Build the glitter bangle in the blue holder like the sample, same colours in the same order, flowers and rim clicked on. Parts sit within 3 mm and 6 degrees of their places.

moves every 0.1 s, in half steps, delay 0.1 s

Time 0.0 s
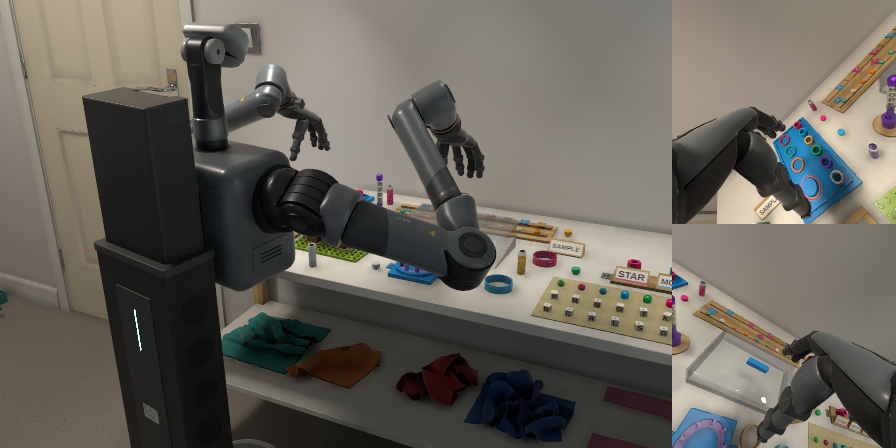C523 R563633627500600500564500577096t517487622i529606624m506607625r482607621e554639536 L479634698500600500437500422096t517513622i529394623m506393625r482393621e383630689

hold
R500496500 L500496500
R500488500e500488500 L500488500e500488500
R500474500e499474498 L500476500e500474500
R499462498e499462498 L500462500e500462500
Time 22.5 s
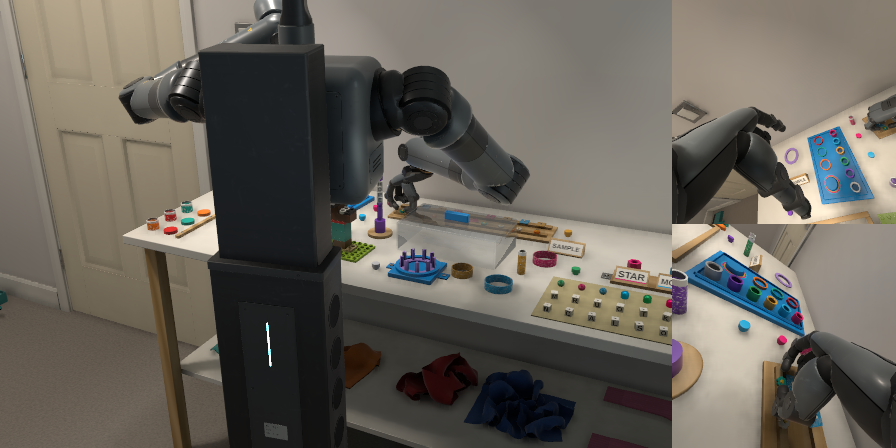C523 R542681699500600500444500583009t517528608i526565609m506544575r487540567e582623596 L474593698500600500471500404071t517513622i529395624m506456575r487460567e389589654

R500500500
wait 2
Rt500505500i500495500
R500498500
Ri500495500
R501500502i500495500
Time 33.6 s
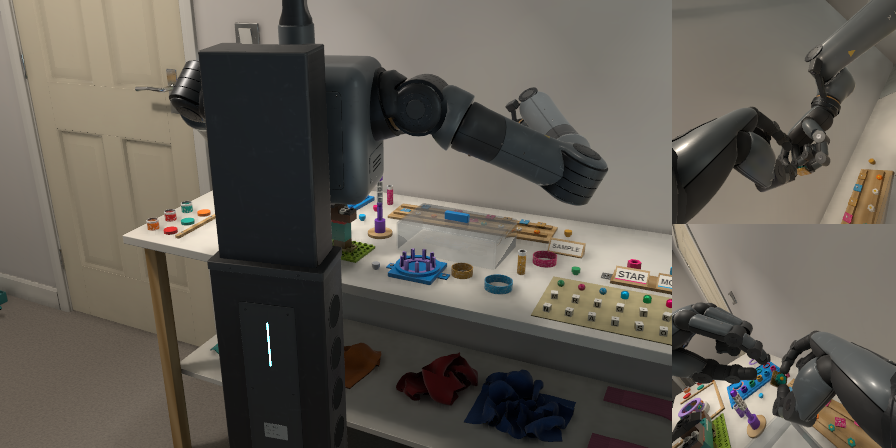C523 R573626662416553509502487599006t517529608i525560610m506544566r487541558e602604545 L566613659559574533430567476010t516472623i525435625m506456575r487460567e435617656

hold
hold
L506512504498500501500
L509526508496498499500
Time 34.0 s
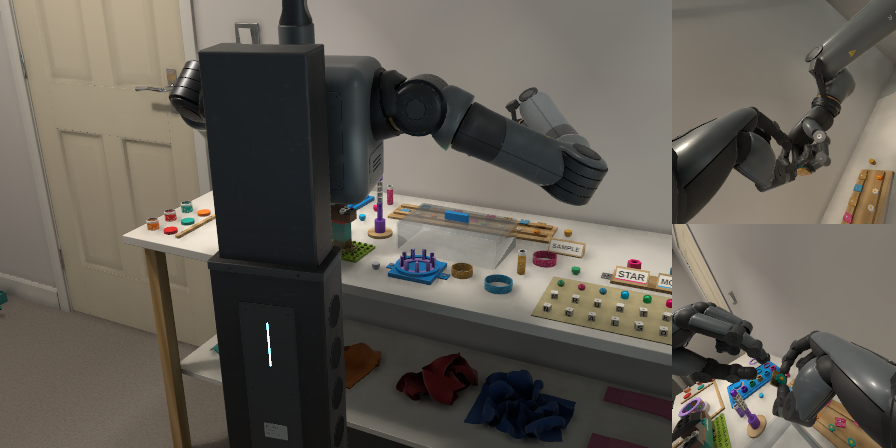C523 R573626662416553509502487599006t517529608i525560610m506544566r487541558e602605545 L566614660559574532429566475010t516472623i525435625m506456575r487460567e436617656

R502500499 L511530509
L513526508
L515524508498500501500
L513522506
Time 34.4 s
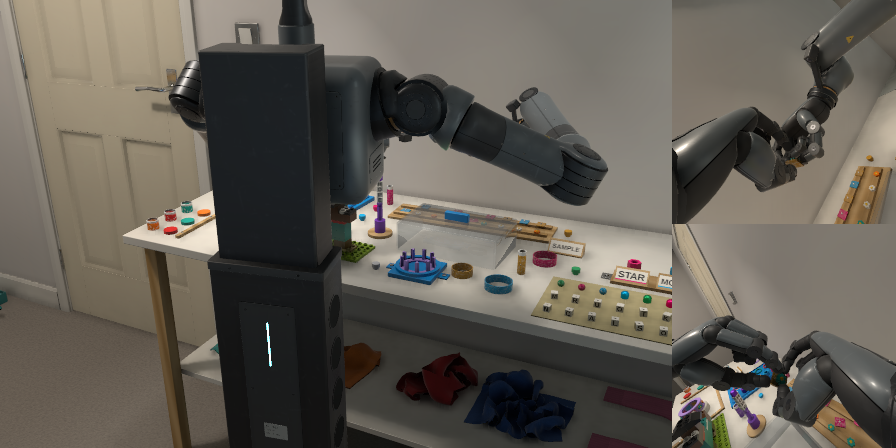C523 R573626662416553509502487599006t517529608i525560610m506544566r487541558e602605545 L569620661559575531430566474010t516472623i525435625m506456575r487460567e437620654

L506512504500500500500
R498500501
hold
hold
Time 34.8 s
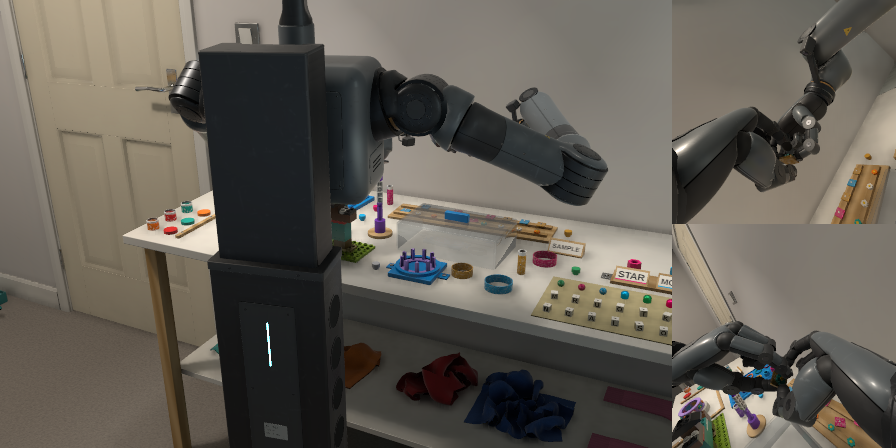C523 R573626662416553509502487599006t517529608i525560610m506544566r487541558e602605545 L570622662559575531430566474010t516472623i525435625m506456575r487460567e438620653

L500500500
hold
Lt501498500i500503500
Lt500496500i499505500
L500500500i499506500
Lt500496501i499506500
Li499506500
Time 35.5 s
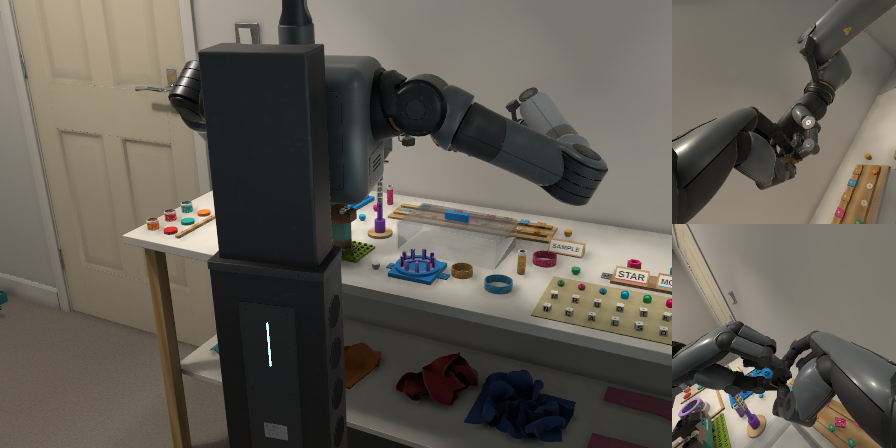C523 R573626662416553509502487599006t517529608i525560610m506544566r487541558e602605545 L570622662559575531430566474004t517469623i525441625m506456575r487460567e438620653

Lt500496500i499506500
Lt500494500i500502500
Lt501497499i500504499
Lt501493498i499508497m500500499r500500499
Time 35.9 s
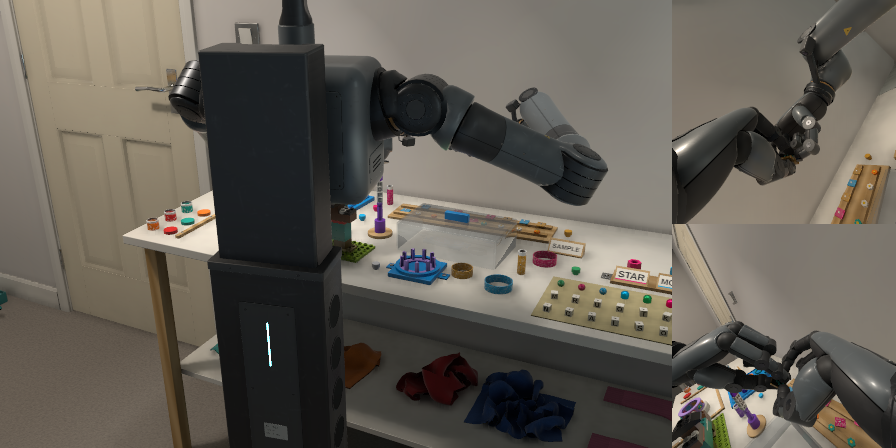C523 R573626662416553509502487599006t517529608i525560610m506544566r487541558e602605545 L570622662559575531430566474000t516466624i524444626m506456575r487460567e438620653

Lt501490496i499512495m500500497r500500497
Lt501489497i499513495
Lt502489496i499511495m500500497r500500497
Lm500500497r500500497
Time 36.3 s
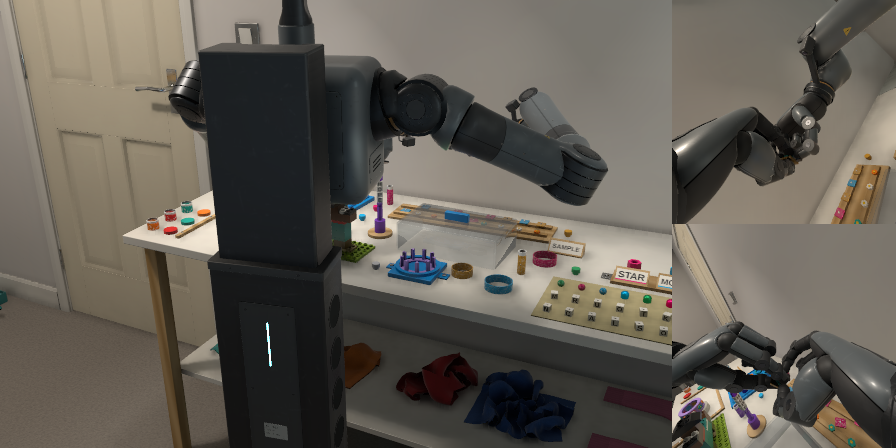C523 R573626662415553509502487599006t517529608i525560610m506544566r487541558e602605545 L570622662559575531430566474000t516465624i524446625m506456572r487460564e438620653

Lm500500497r500500497
Li499511496m500500497r500500497
Rt501503499i500497498m500501499r500501499 Lm500500497r500500497
Rt500501500i500499500m500500499r500501500 Lm500500497
Rt500499500i500501500m500499500r500499500 Lm500500497r500499498
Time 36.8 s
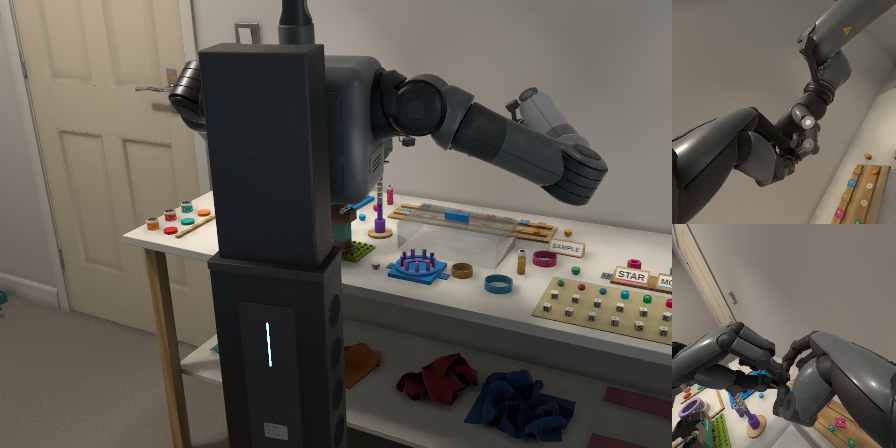C523 R573626662416553509502487599006t517529608i525560610m506544566r487542558e602605545 L570622662559575531430566474000t516465623i524446625m506456568r487460560e438621653

Rt500498500i500502500m500499501r500499501 Lt503489497m500500497r500499498
Rt500497500i500503500 Lm500499498
Ri500504500m500500501r500500501 Lr500499499
Rt501500500m500500505r500499504 Lr500499499
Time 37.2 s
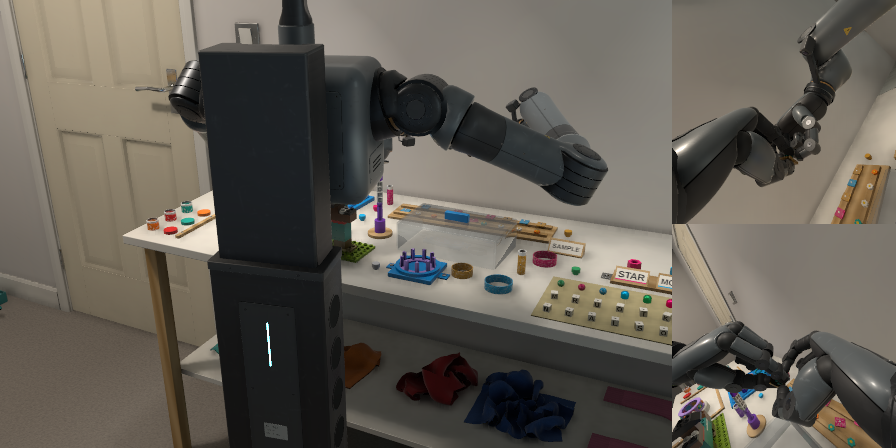C523 R573626662416553509502487599009t517527608i525562610m506543566r487541559e602605545 L570622662559575531430566474000t516465623i524446625m506455564r487459557e438620653

Rt500501500i500502499m500500506r500499506 Lr500499499
R503498501m500501506 L495500497
R520498504m500501504r500500504 L478500490499502503500
R534504508500500494500 L462504479498508507500
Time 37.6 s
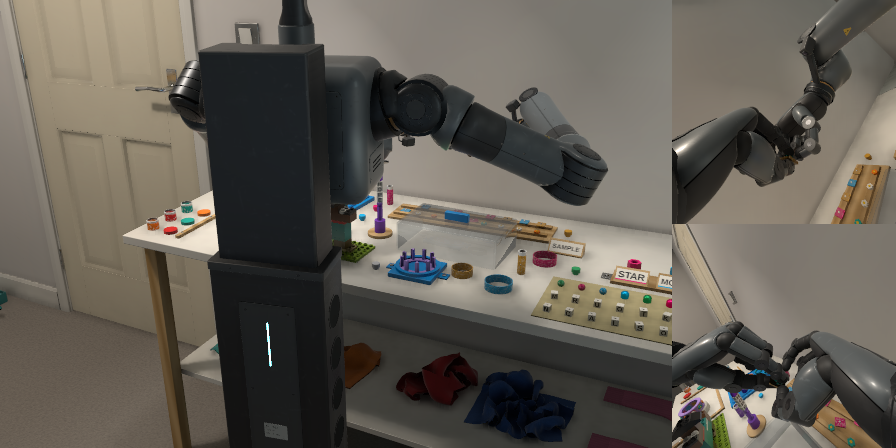C523 R573626662416553509502487599010t517527608i526565609m506543572r487540564e602605546 L569622662559575531430566474000t516465623i524446625m506455564r486457556e438621653

R520520521498500482500m500500502 L458518457498516513500e461476521
R495538535497500472500 L462532437495522518500e468468525
R480546540497500465500 L468540428495524523500
R475548538496500463500 L473544425493526523500
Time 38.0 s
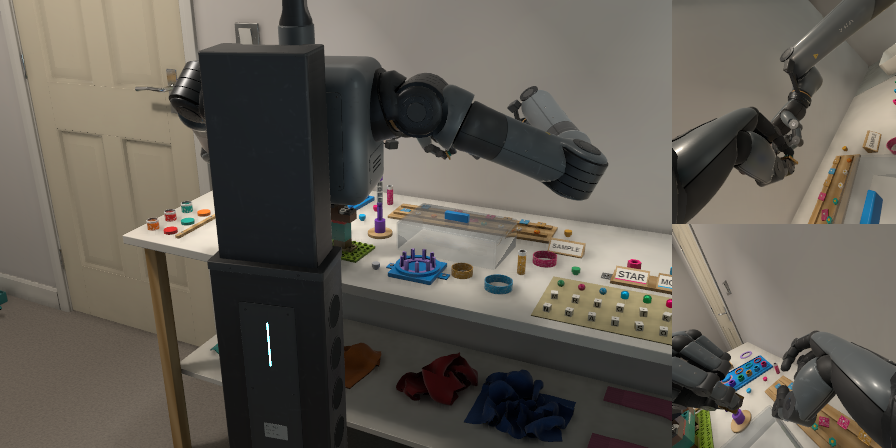C523 R577631666422562508501488599010t517528608i526565609m506544575r487540566e604603550 L561626652555580524422559480000t516465623i524446625m506455564r486457556e430616656

R474550536496500463500 L477546423493526523500
R474550536499500465500 L477548423495528523500
R473550534499500465500 L478548425495528523500e513466519
R473552534496500463500 L479550425493526523500e521466520
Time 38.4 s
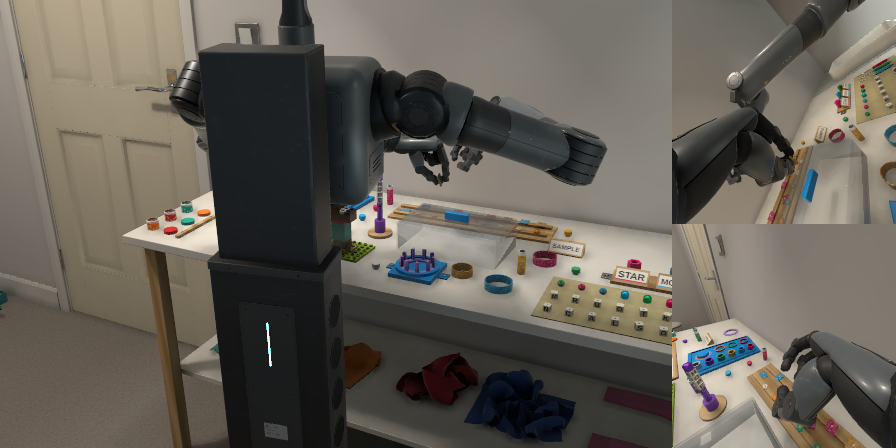C523 R572643674442581505496491600010t517528608i526565609m506544575r487540566e606600559 L555636635543590510410544495000t516465623i524446625m506455564r486457556e429611660

R473552532496500463500 L482552426493526523500t504489497
R471554533499500465500 L482554426493526523500i499512495
R472554530499500465500 L482556432495526523500
R474556530499500465500 L484560440495526523500t503489497
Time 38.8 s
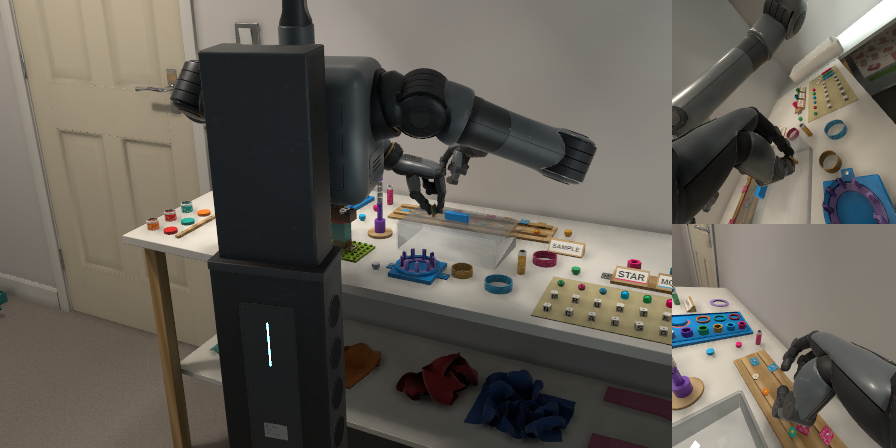C523 R567655681466594503494495600010t517528608i526565609m506544575r487540566e604604568 L551648618528596499405528512000t516465623i524446625m506455564r486457556e435605663

R477558526498500463500 L489556459497518516500t503489497
R480560521497500465500 L496548480499510509500
R485556513498500473500 L498528494i499511496
R492548507500500481500
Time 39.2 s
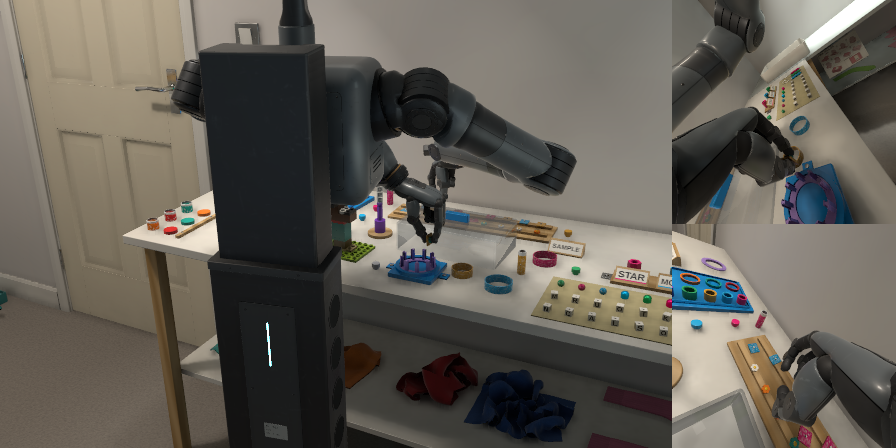C523 R563668687491600500492499600010t517528608i526565609m506544575r487540566e598613578 L548660609516599493405517524000t516466624i524446625m506455564r486457556e441604663

R496528501 L500500500
hold
R502500499500500500500
R502500499
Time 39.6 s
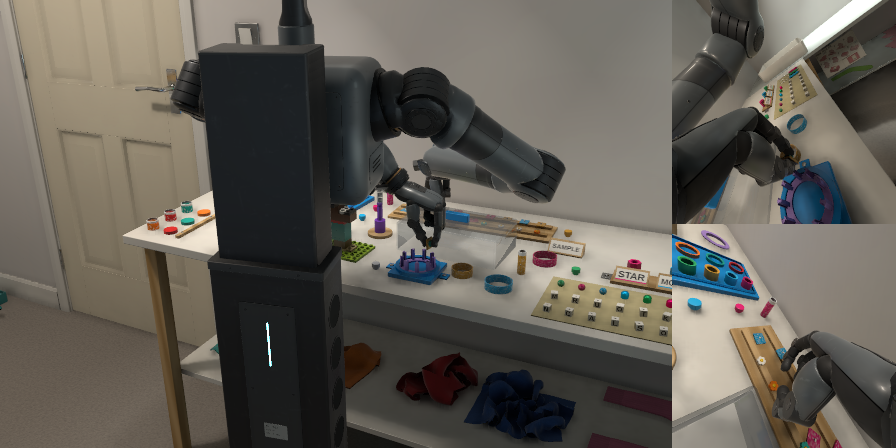C523 R562675688500600500492500600010t517528608i526565609m506544575r487540566e595617580 L548661609515599493405517525000t516466623i524446625m506455564r486457556e441605663

R500500500
hold
hold
hold
R498514501 L504510501503500503500
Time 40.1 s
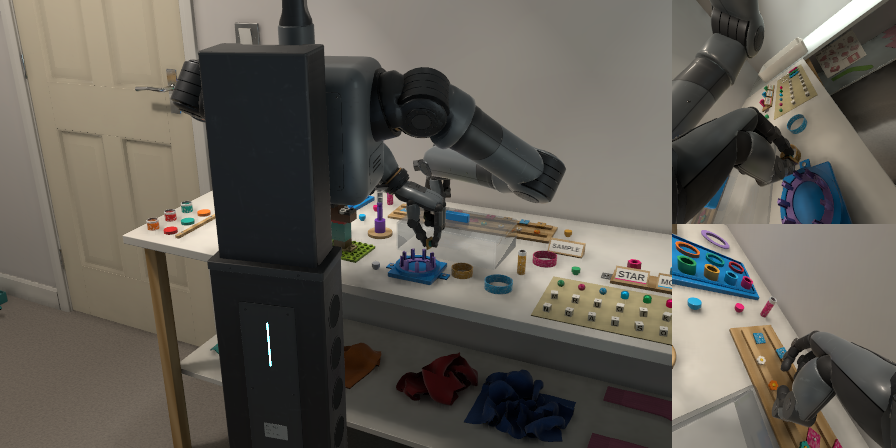C523 R562675688500600500492500600010t517528608i526565609m506544575r487540566e595617580 L548661609515599493405517525000t516466623i524446625m506455564r486457556e441605663

R498528501 L507518502506502506500i499512495
R500530500500502500500 L507520502504502507500
R502524499 L503518503
R500514500 L501512502i499511495
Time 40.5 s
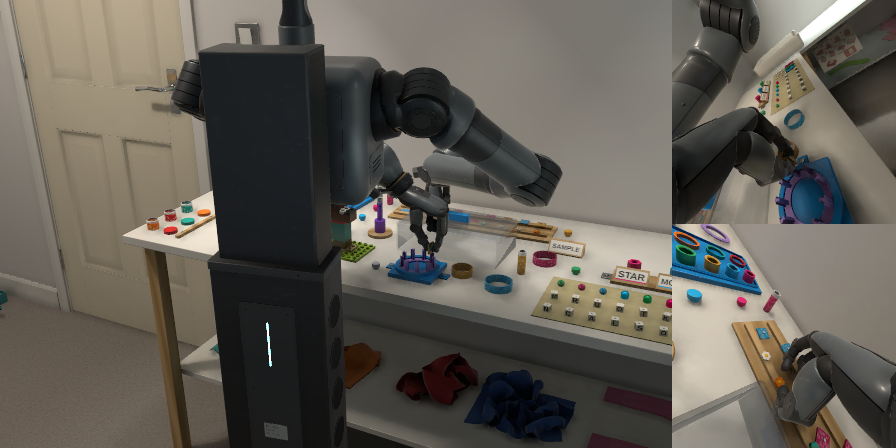C523 R562680688500600500493500600010t517528608i526565609m506544575r487540566e594619580 L549665609511599496404512526000t516466624i524446625m506455564r486457556e444604663

R498504501
hold
Lt504489497
hold
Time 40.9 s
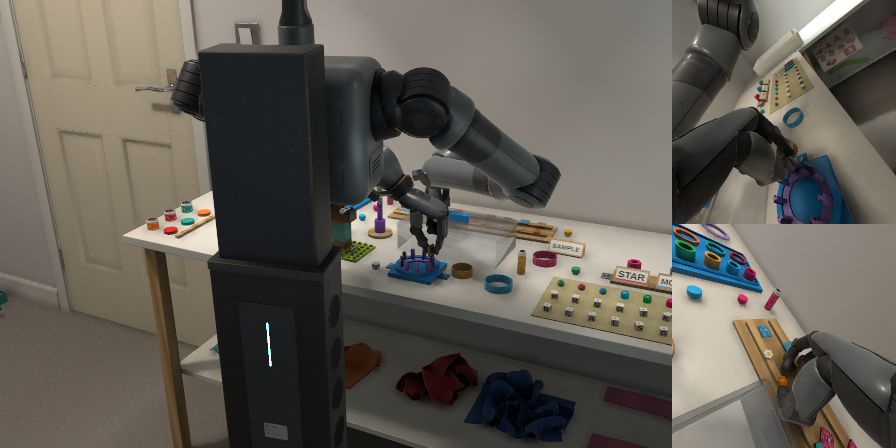C523 R562681688500600500493500600010t517528608i526565609m506544575r487540566e593619580 L549666609511599496404512526000t516466624i524446625m506455564r486457556e445605663

Li499511496
Lt503489497
hold
hold
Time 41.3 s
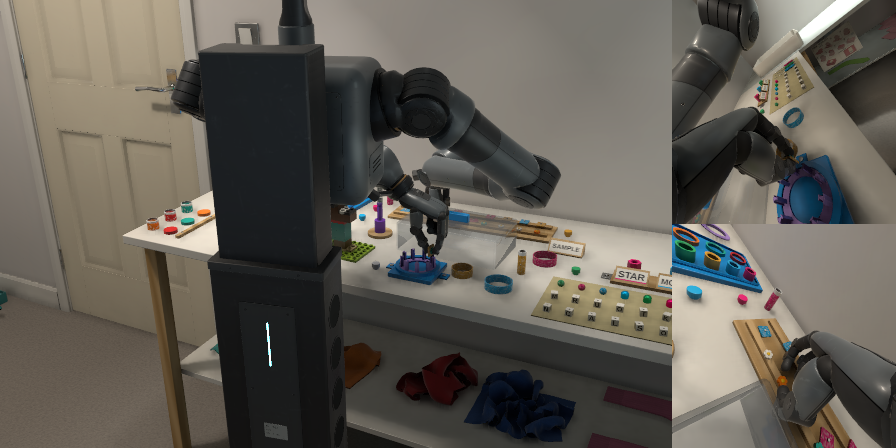C523 R562681688500600500493500600010t517528608i526565609m506544575r487540566e593619580 L549666609511599496404512526000t517466624i524446625m506455564r486457556e445605662

Rt501503500i500497500 L499502498505502503500
Rt500505500i499495500 L499506498509502503500
L502508499507502502500
Ri500495500 L500508500
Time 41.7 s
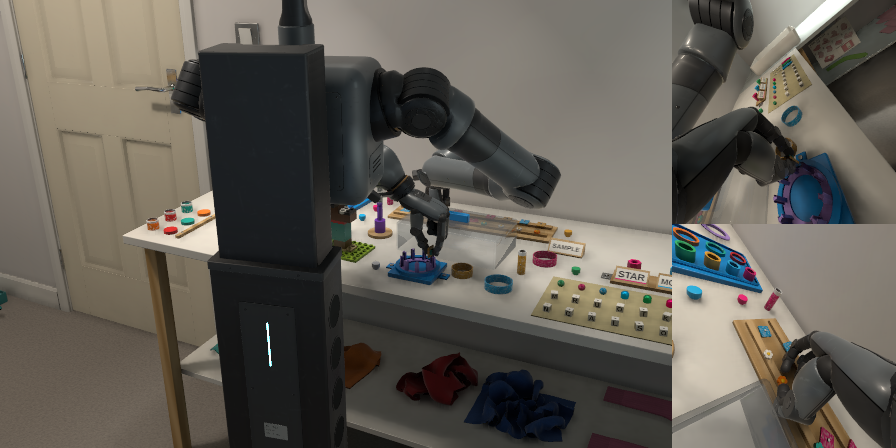C523 R562681688500600500493500600005t517531608i525562609m506544575r487540566e593619580 L549667609510600500404510527000t517466624i524446625m506455564r486457556e446604662

Rt500501500i499495500 L500508500
R500500500t500501500i499495500 L500508500
Rt500498500i500499500 L500506500
R500496500t501501498i500499498m500500499r500500499
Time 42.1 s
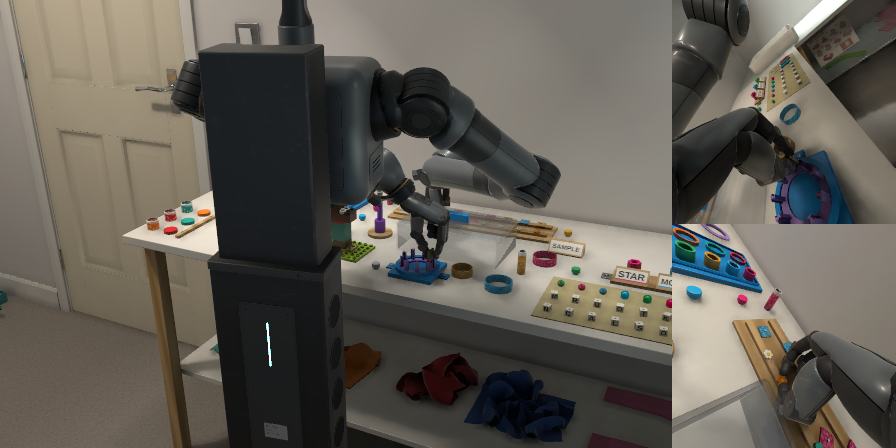C523 R562681688500600500493500600002t517532608i525557609m506544575r487540566e593619580 L549668609510600500404509528000t517466624i524446625m506455564r486457556e446605662

R498480501500496500500t501503498i500498498m500500497r500500498
R492464507500492500500t501505498i500496498r500500497
R477464520500484500500i500495498m500500497r500500497
R461472536499474498500t501506499i500494498m500500497r500500497
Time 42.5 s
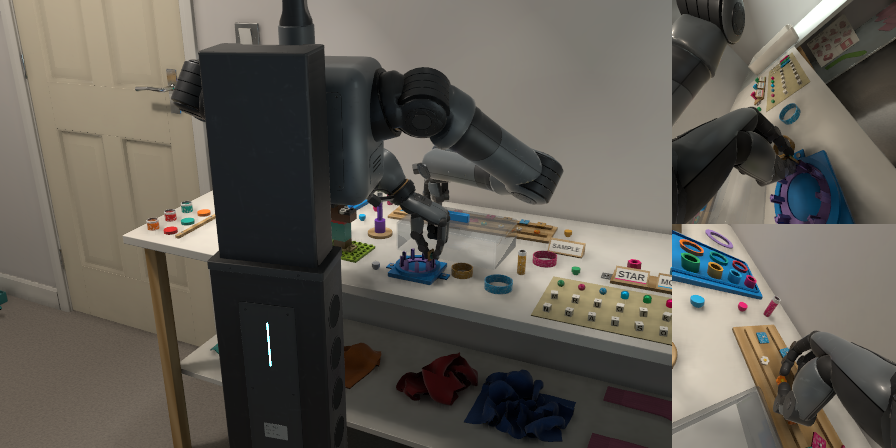C523 R561676689500600500488500599002t517532607i525557609m506544572r487540564e594618581 L549669609510600500404509528000t517466624i524446625m506455564r486457556e446605662

R453480543499468498500t501506498m500500497r500500497
R451484543500468500500t501507498i500494497m500500497r500500497
R449490544501468502500t501507497i500493496m500500497r500500497
R452498541500472500500
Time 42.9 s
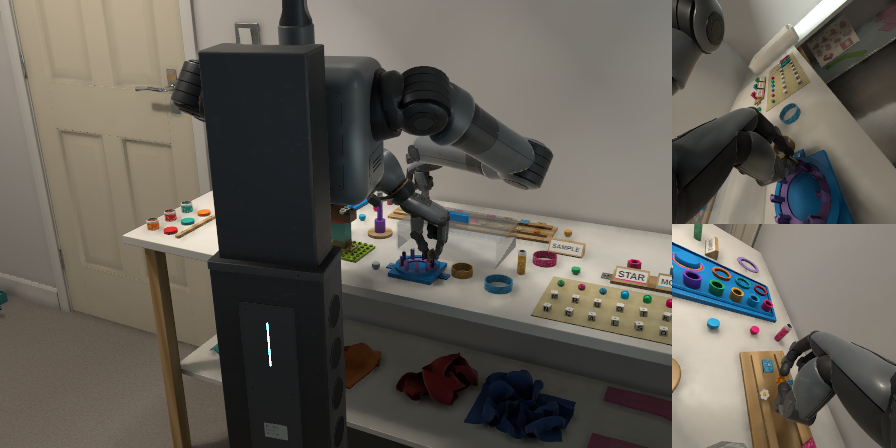C523 R550672698500600500466500594002t517532608i525557609m506544569r487540560e592614592 L549669609510600500404509528000t517466624i524446625m506455564r486457556e446605662

R466510530500478500500m500500497r500501498
R482522516500486500500
R496518506
Rm500501498r500501499 L501500497
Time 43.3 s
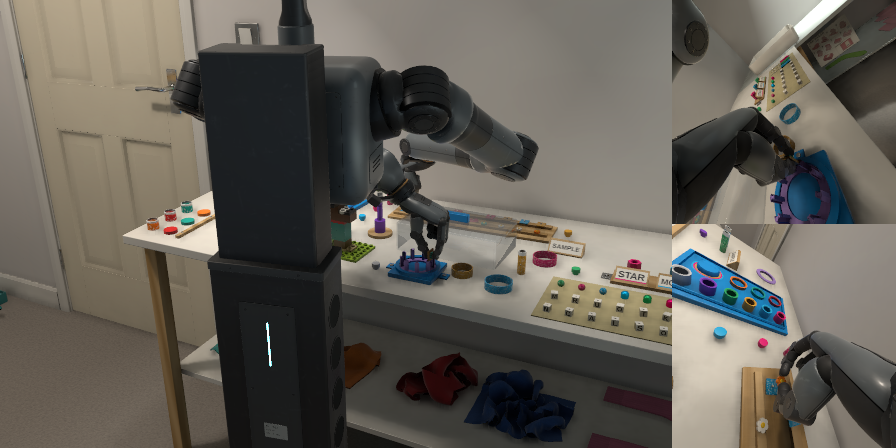C523 R544675704500600499453501588002t517532608i525556609m506544565r487541558e588613601 L549669609510600500404509528000t517466624i524446625m506455564r486457556e446605662

hold
hold
R500500500
R498500501
Lt502489497
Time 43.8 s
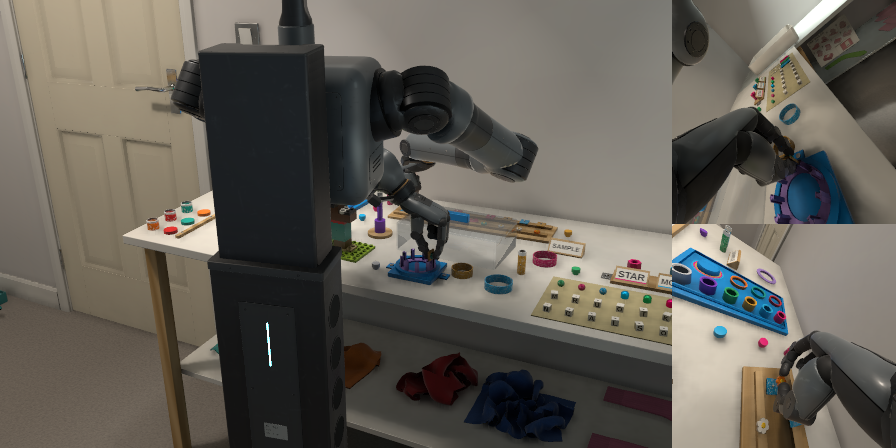C523 R544675704500600500453500588002t517532608i525556609m506545564r487542557e587613601 L549669609510600500404509528000t517466624i524446625m506455564r486457556e446605662

L498498501
hold
L500500500t503489497
R500502500t501509496i499492495r500501500
R501516502500504500500t501513494i499488493
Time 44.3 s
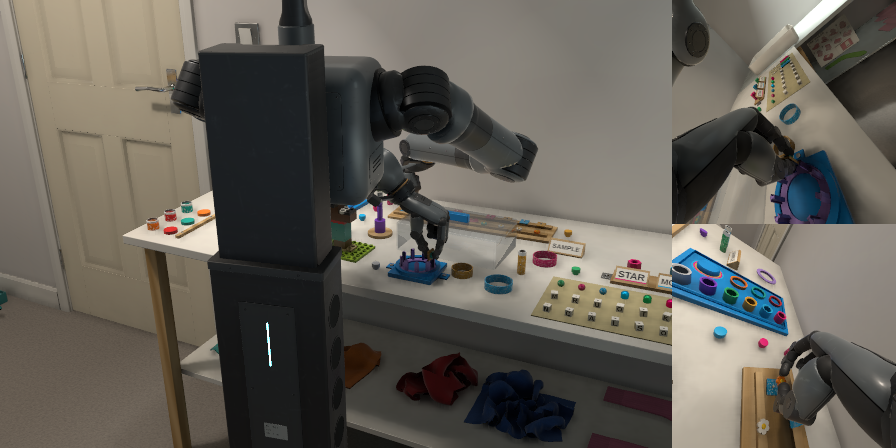C523 R544675704500600500453500588002t517532608i525556609m506545564r487542557e587613601 L549669609510600500404509528000t516466624i524446625m506455564r486457556e446605662

R503532501500508500500t502513494
R503530501t502514494
R500522500i499487492
R500518500
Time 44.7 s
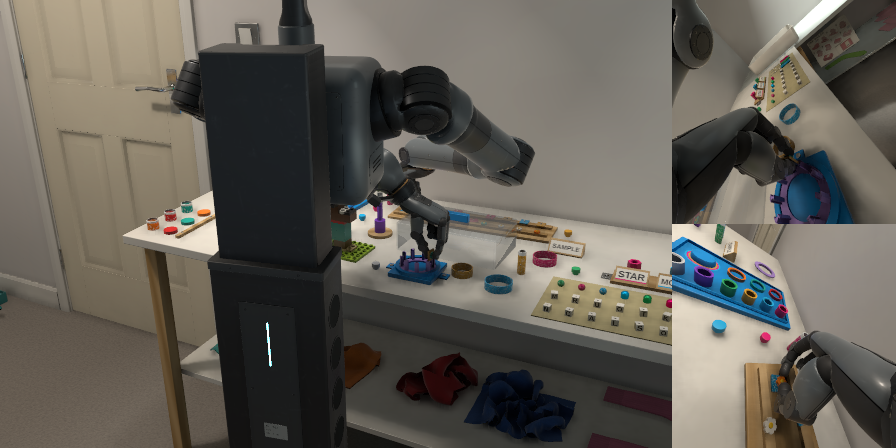C523 R544680704500600500456500590002t517532608i525556609m506545564r486543557e586615601 L549669609510600500404509528000t516466624i524446625m506455564r486457556e446605662

R500518500e497500503
R500524500 Lt504489497
R499528498
R501528497
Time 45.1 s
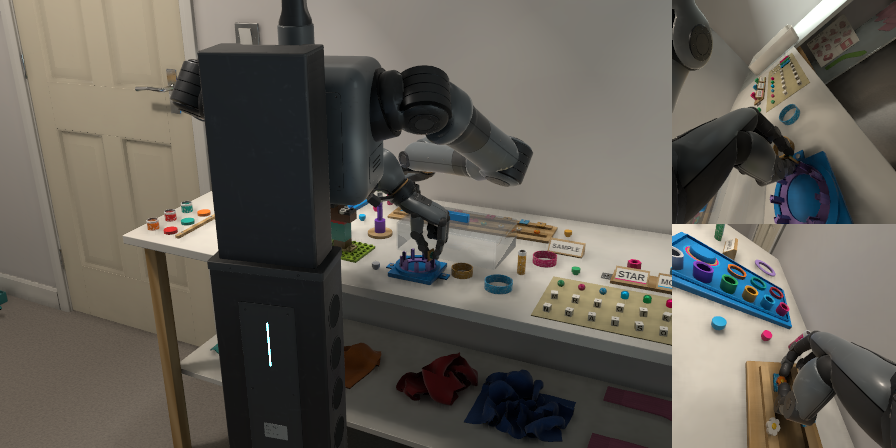C523 R544682705500600501456499590002t517532608i525556609m506545564r486543557e585615602 L549668609510600500404509528000t516466624i524446625m506455564r486457556e446605662

R501526497 Lt503489497
R501514497
R501502497
R501500497
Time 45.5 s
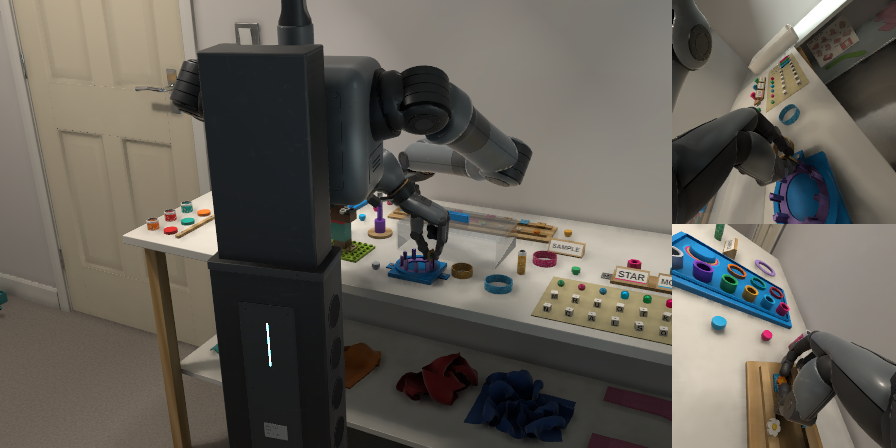C523 R544682705500600501456499590003t516531607i525556609m506545564r486543557e585616602 L549669609510600500404509528000t516466624i524446625m506455564r486457556e446605662

hold
hold
R501500497
hold
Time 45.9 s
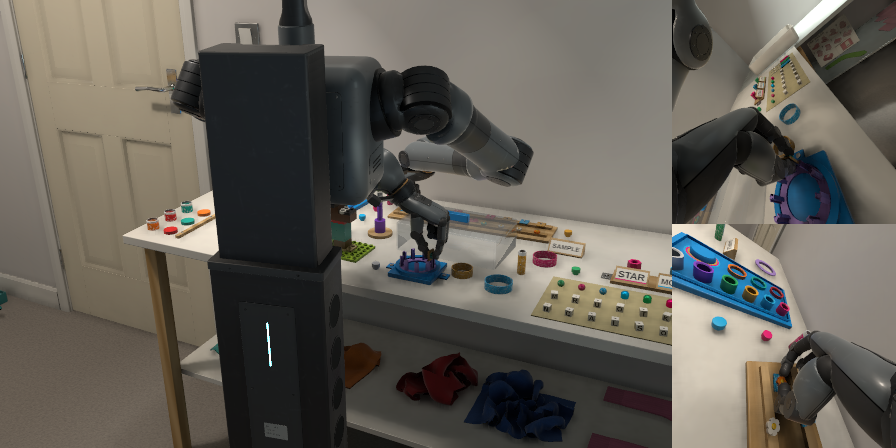C523 R544681704500600500456500590002t516532608i525556609m506545564r486543557e585615601 L549669609510600500404509528000t516466624i524446625m506455564r486457556e446605662

hold
R500484500t502513494i499488493r500500499 L500512500
R506468498t502511495i499490494 L500524500497504499500
R534468493500496500500t502510495 L497524497497512499500e505490503
